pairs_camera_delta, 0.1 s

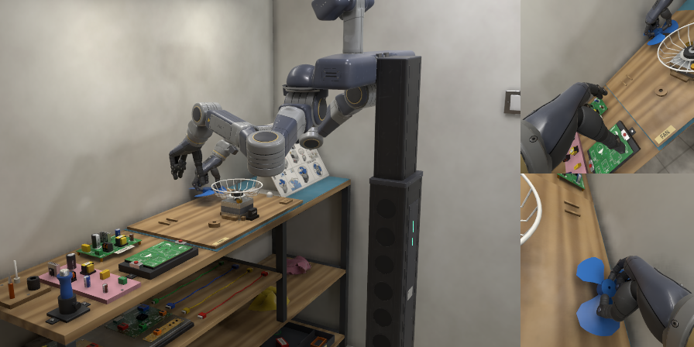R -203 69 2212, 2 97 24, -94 11 -33, 17, tips 17 24 107, 17 68 108, 6 44 64, -10 41 57, -22 41 51. L -212 14 1746, 2 97 25, 71 16 -69, 96, tips 15 12 123, 24 -106 124, 6 -106 125, -10 -40 66, -21 -39 59. Base. Camera 1476, -2 -97 -24

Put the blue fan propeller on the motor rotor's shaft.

R: position x=+0 y=-3 z=-1 rotation rx=-0.1 ry=-0.1 rz=-0.1 grip=-15 thumb thumb_x=+0 thumb_y=+6 thumb_z=-3 index index_x=+1 index_y=-9 index_z=-4 middle middle_x=+0 middle_y=+0 middle_z=-1 ring ring_x=-1 ring_y=+1 ring_z=-1 little little_x=+0 little_y=+0 little_z=+0 | L: position x=+0 y=+0 z=+0 thumb thumb_x=+0 thumb_y=+0 thumb_z=+0 middle middle_x=+0 middle_y=+0 middle_z=+1 ring ring_x=+0 ring_y=+0 ring_z=+0 little little_x=+0 little_y=+0 little_z=+0 | base forward=+0 left=+0 turn_left=+0.0
